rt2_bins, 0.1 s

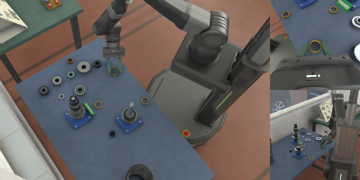R 421 220 24, -40 58 -71, 82 57 0, 46. Base. Camera 85 864 1397, 13 -39 -91, -89 -46 7

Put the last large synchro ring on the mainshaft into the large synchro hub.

0 126 129 142 128 128 128 181 128 128 128
